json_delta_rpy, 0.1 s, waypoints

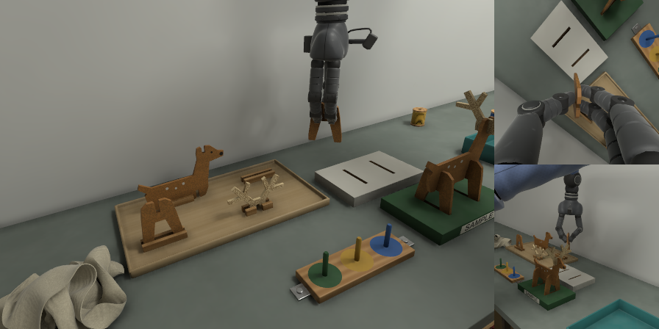R 695 -281 163, 0 3 -100, -35 93 3, 0, tips 0 -12 176, 15 11 178, -15 11 178. Base. Camera 358 310 392, 62 -63 -46, -74 -67 -7

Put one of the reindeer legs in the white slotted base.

{"arm": {"position": {"x": -32.9, "y": -29.5, "z": -0.6}, "rotation": {"roll": 0.1, "pitch": 0.1, "yaw": -14.0}, "thumb": {"thumb_x": 0.0, "thumb_y": 19.6, "thumb_z": -9.6}, "index": {"index_x": 0.0, "index_y": -13.7, "index_z": -6.4}, "middle": {"middle_x": 0.0, "middle_y": -15.7, "middle_z": -6.9}}, "base": {"forward": -0.3, "left": -0.6, "turn_left": 0.0}}
